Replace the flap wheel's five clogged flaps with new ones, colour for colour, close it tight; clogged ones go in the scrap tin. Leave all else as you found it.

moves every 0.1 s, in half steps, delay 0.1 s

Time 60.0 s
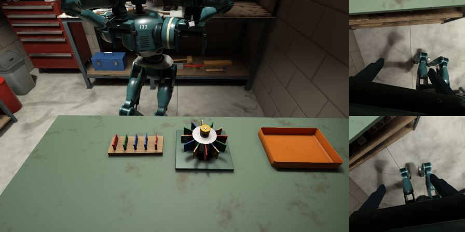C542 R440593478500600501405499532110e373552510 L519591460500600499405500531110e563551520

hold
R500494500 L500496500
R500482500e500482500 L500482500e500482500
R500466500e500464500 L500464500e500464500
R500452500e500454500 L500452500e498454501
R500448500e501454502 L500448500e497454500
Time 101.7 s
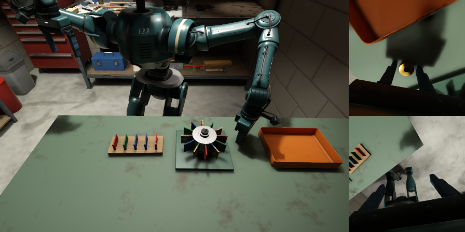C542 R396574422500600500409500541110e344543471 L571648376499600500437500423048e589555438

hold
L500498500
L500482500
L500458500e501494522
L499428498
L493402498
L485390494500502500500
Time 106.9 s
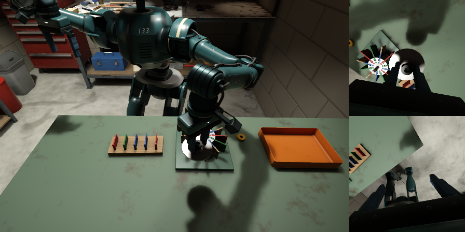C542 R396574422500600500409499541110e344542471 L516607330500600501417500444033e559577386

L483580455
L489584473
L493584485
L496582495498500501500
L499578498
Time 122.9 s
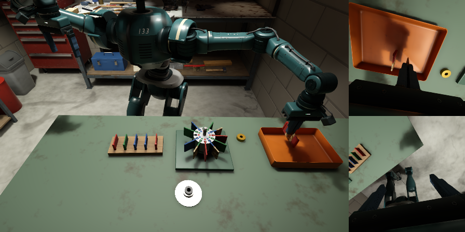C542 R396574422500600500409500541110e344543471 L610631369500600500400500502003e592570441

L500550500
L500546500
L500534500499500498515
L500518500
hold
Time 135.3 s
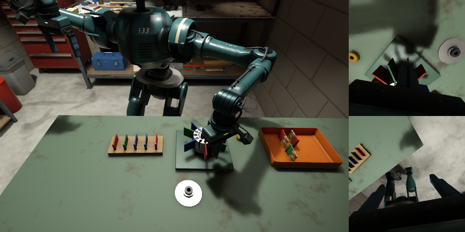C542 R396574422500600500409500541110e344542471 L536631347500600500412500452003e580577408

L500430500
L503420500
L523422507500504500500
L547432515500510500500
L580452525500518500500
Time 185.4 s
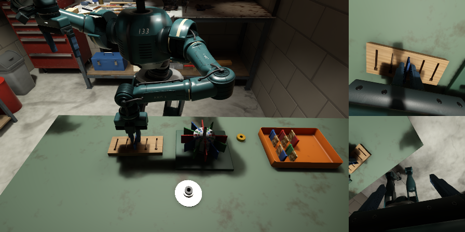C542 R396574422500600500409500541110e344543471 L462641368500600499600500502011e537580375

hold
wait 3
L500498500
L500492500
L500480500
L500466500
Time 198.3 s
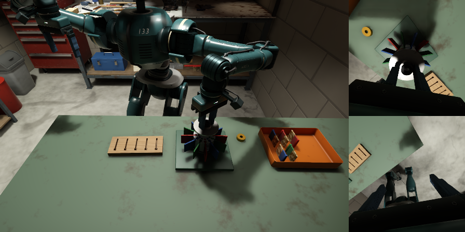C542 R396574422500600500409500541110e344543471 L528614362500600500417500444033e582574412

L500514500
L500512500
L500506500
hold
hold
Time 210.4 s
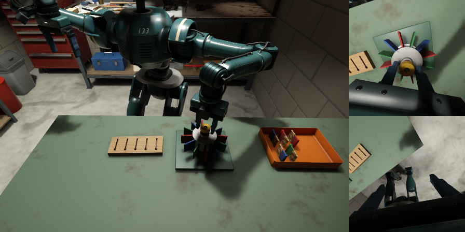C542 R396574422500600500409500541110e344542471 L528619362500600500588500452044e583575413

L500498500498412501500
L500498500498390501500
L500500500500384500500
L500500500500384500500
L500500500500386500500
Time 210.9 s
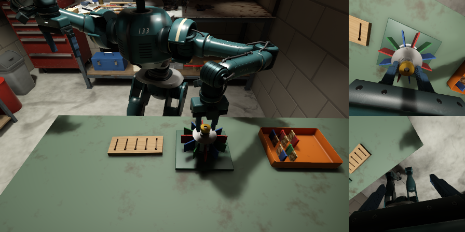C542 R396574422500600500409500541110e344542471 L528619362500600499597501525044e583575413

L500500500500386500500
L500500500501384502500
L500500500500384500500
L500500500500386500500
L500500500500386500500
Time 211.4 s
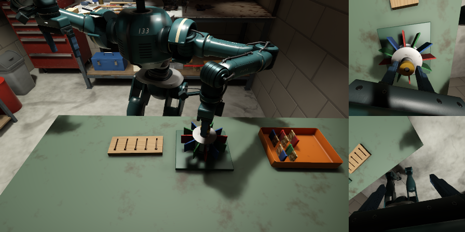C542 R396574422500600500409500541110e344542471 L528619362500600499526501597044e583575413

L500500500500384500500
L500500500500384500500
L500500500500386500500
L500500500500386500500
L500500500500386500500
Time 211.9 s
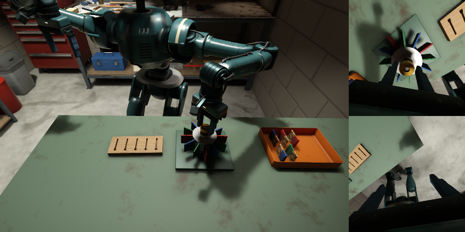C542 R396574422500600500409500541110e344542471 L528619362500600499429500570044e583575413

L500500500500384500500
L500500500500384500500
L500500500500384500500
L500500500498386501500
L500498500498386501500
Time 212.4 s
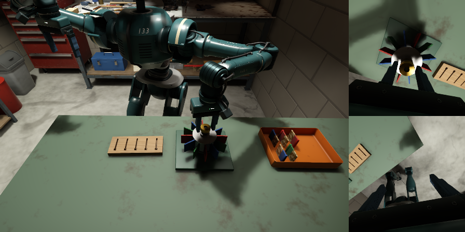C542 R396574422500600500409500541110e344542471 L528619362500600500404500472044e583575412

L502498499500384500500
L500500500501384502500
L500500500500386500500
L500500500500386500500
L500500500500392500476
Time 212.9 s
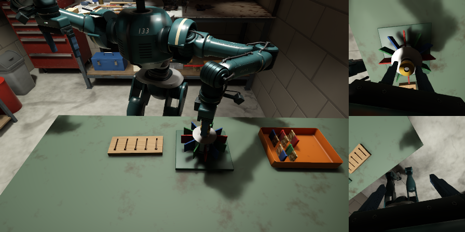C542 R396574422500600500409500541110e344542471 L528619362500600500477500403044e583575413

L500500500500432500500
L500500500500474500500
hold
L499500498500508500500
L499500498500548500500
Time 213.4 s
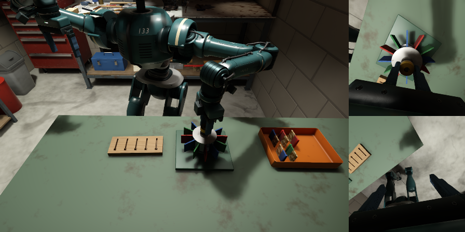C542 R396574422500600500409500541110e344542471 L528619362500600500528500404033e583575413

L499500498498590501500
L500500500500612500500
L500500500500616500500
L500500500500614500500
L500500500500614500500
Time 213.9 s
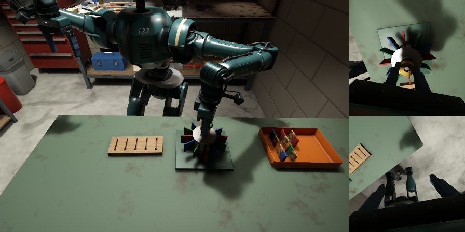C542 R396574422500600500409500541110e344542471 L528619362500600500454500411033e583575413

L500500500500616500500
L500500500500616500500
L500500500500616500500
L500500500500616500500
L500500500500614500500
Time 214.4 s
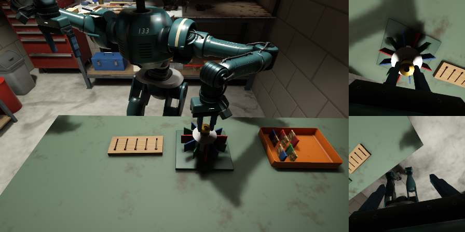C542 R396574422500600500409500541110e344542471 L528619362500600499400500496033e583575413

L500500500500614500500
L500500500500616500500
L500500500500616500500
L502500499500616500500
L502500499500614500500
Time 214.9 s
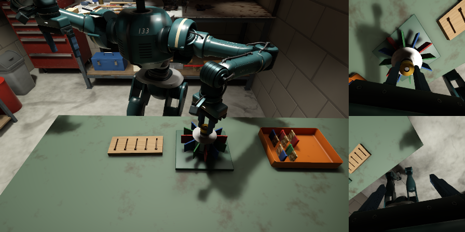C542 R396574422500600500409500541110e344542471 L528619362500600499448500585033e583575413

L502500499500614500500
L502500499500614500500
L502500499500616500500
L502500499500616500500
L502500499500616500500
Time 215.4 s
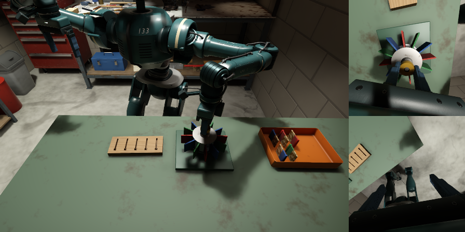C542 R396574422500600500409500541110e344542471 L528619362499600500548501588033e583575413

L502500499500614500500
L502500499500614500500
L502500499500616500500
L500500497500616500500
L500500497500608500500
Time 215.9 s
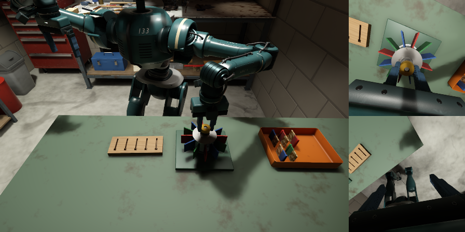C542 R396574422500600500409500541110e344542471 L528619362500600500600500501033e583575413

L500500497500568500500
hold
L500500497500504500500
hold
hold
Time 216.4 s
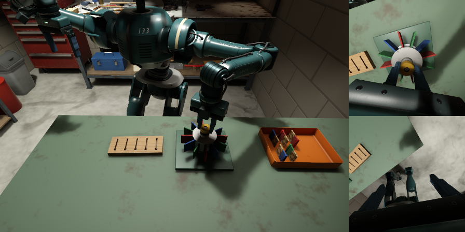C542 R396574422500600500409500541110e344542471 L528619362500600500587500451033e583575413

L500500497500498500511
hold
hold
hold
L500500503500492500500
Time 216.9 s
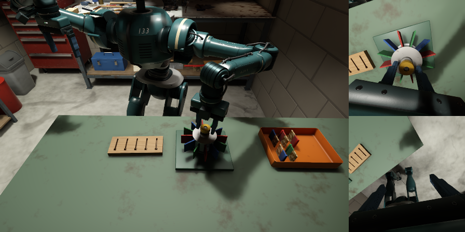C542 R396574422500600500409500541110e344542471 L528619362500600500587500452044e583575412

L498500501500454500500
L500500500500410500500
L500500500500390500500
L500500500500386500500
L500500500500384500500
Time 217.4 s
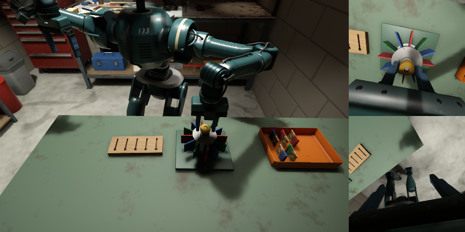C542 R396574422500600500409500541110e344542471 L528619362500600500600500503044e583575413

L500500500500384500500
L500500500500386500500
L500500500500386500500
L500500500500384500500
L500500500500384500500
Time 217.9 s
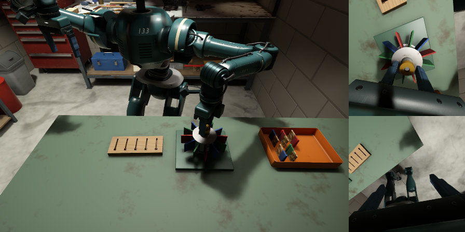C542 R396574422500600500409500541110e344542471 L528619362499600499546501589044e583575413

L500500500500386500500
L500500500500386500500
L500500500500384500500
L500500500500384500500
L500500500500386500500
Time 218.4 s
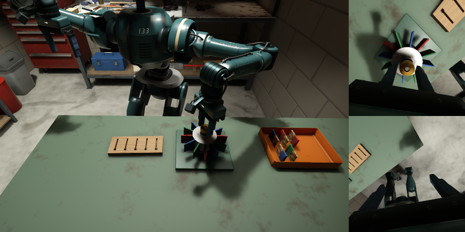C542 R396574422500600500409500541110e344542471 L528619362500600499445501584044e583575413

L500500500501386502500
L500500500501384502500
L500500500500384500500
L500500500500386500500
L500500500500386500500
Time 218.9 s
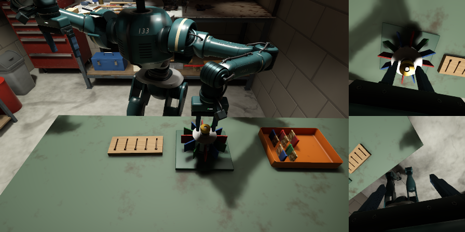C542 R396574422500600500409500541110e344542471 L528619362500600499400500493044e583575413

L500500500500384500500
L500500500500384500500
L500500500500386500500
L500500500500386500500
L500500500500384500500
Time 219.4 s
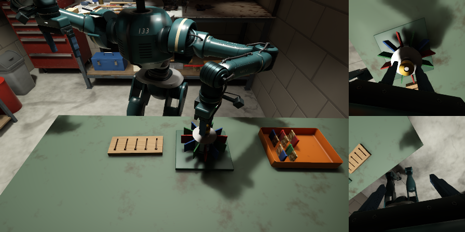C542 R396574422500600500409500541110e344542471 L528619362500600499457499410044e583575412

L500500500500392500476
L500500500500432500500
hold
hold
L500500500500508500500
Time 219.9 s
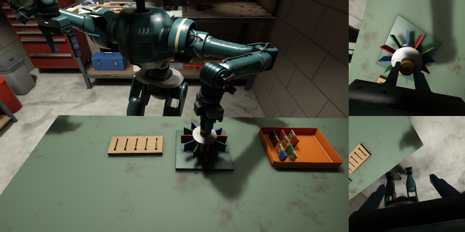C542 R396574422500600500409500541110e344542471 L528619362500600500528500404033e583575412

L500500500500546500500
L500500500500590500500
L500500500500612500500
L500500500500614500500
L500500500500614500500
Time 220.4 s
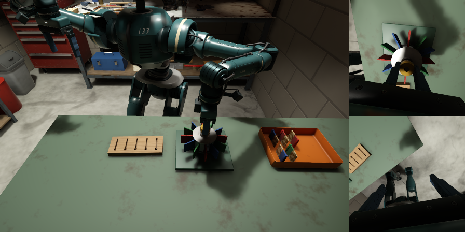C542 R396574422500600500409500541110e344542471 L528619362500600500474500404033e583575412

L500500500500614500500
L500500500500616500500
L500500500500616500500
L500500500500616500500
L500500500500614500500
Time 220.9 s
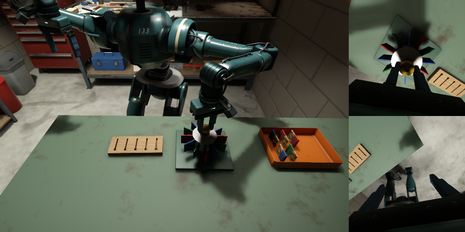C542 R396574422500600500409500541110e344542471 L528619362500600499403500475033e583575413

L500500500500614500500
L500500500500616500500
L500500500500616500500
L500500500500616500500
L500500500500614500500
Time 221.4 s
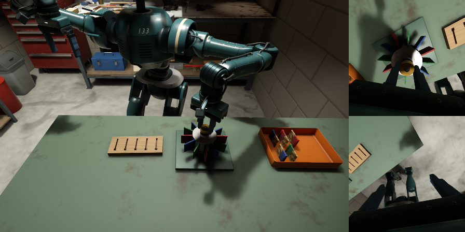C542 R396574422500600500409500541110e344542471 L528619362500600499431500572033e583575413

L500500500500614500500
L502500499500616500500
L502500499500616500500
L502500499500616500500
L502500499500614500500
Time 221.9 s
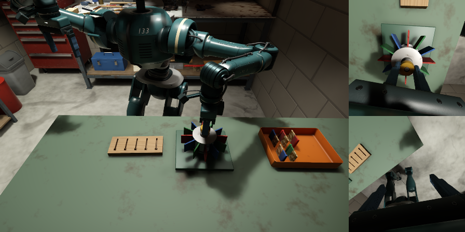C542 R396574422500600500409500541110e344542471 L528619362499600499529501596033e583575413

L500500500500614500500
L502500499500614500500
L502500499500616500500
L502500499500616500500
L502500499500616500500
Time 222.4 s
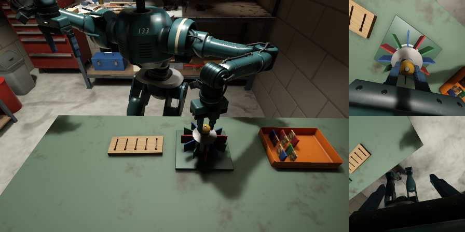C542 R396574422500600500409500541110e344542471 L528619362500600500598501522033e583575413

L502500499500606500500
L500500500500568500500
hold
hold
hold
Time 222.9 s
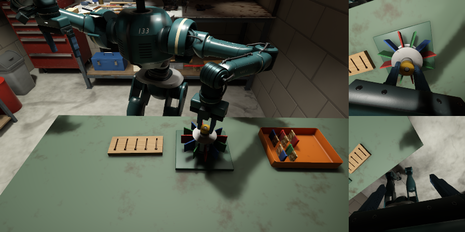C542 R396574422500600500409500541110e344542471 L528619362500600500588500452033e583576413

L502500499500500500511
hold
L500500500
hold
L500500500500476500500
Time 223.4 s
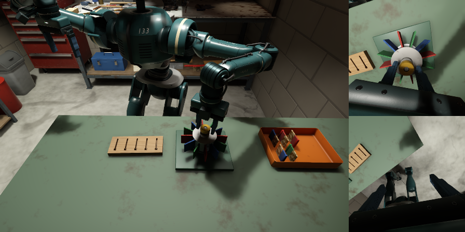C542 R396574422500600500409500541110e344542471 L528619362500600500588500452044e583575413

L500500500500430500500
L500500500500398500500
L500500500500386500500
L500500500500386500500
L500500500500386500500
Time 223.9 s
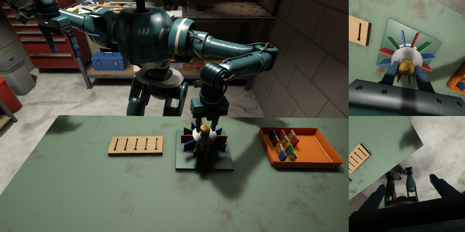C542 R396574422500600500409500541110e344542471 L528619362500600500597501525044e583575413

L500500500500384500500
L500500500500384500500
L500500500500386500500
L500500500500386500500
L500500500500384500500
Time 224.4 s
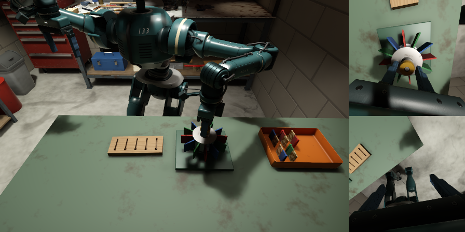C542 R396574422500600500409500541110e344542471 L528619362499600499527501596044e583575413

L500500500500384500500
L500500500500386500500
L500500500500386500500
L500500500500384500500
L500500500501384502500
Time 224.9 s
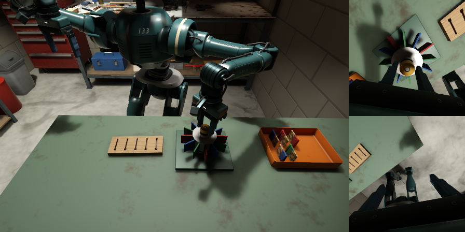C542 R396574422500600500409500541110e344542471 L528619362500600499429501570044e583575413

L500500500501386502500
L500500500500386500500
L500500500500386500500
L500500500500384500500
L500500500500384500500
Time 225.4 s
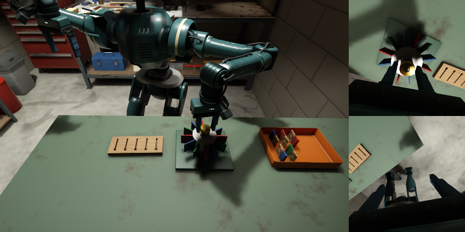C542 R396574422500600500409500541110e344542471 L528619362500600499404499473044e583575413

L500500500500384500500
L500500500500386500500
L500500500500386500500
L500500500500384500500
L500500500500384500500
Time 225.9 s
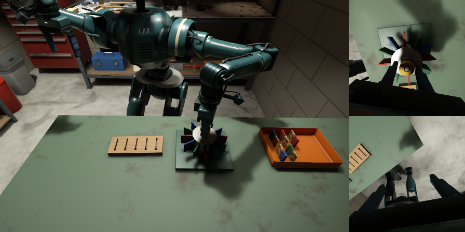C542 R396574422500600500409500541110e344542471 L528619362500600499476499403044e583576413

L500500500500410500476
L500500500500456500500
hold
L499500498
L499500498498526501500
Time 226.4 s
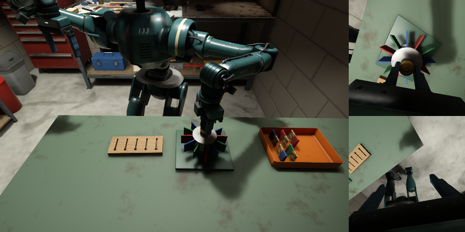C542 R396574422500600500409500541110e344542471 L528619362500600500528500404033e583576412

L499500498498570501500
L499500498500602500500
L499500498500614500500
L499500498500616500500
L500500500500616500500
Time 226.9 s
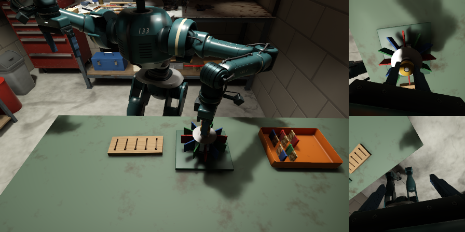C542 R396574422500600500409500541110e344542471 L528619362500600499454500411033e583576412

L500502500500616500500
L500500500500614500500
L500500500500614500500
L500500500500616500500
L500500500500616500500
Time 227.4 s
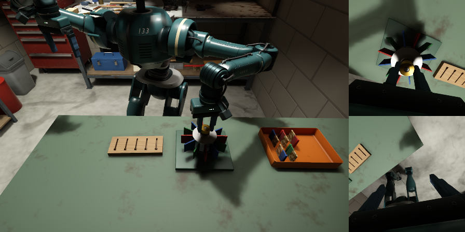C542 R396574422500600500409500541110e344542471 L528619362500600499400500496033e583576413

L500500500500614500500
L500500500500614500500
L500500500500616500500
L501500502500616500500
L503500500500616500500
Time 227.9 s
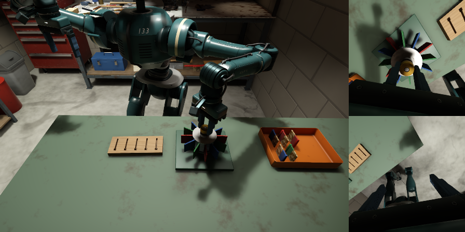C542 R396574422500600500409500541110e344542471 L528619362500600499447500585033e583576413

L502500499500616500500
L502500499500614500500
L502500499500614500500
L502500499500616500500
L502500499500616500500
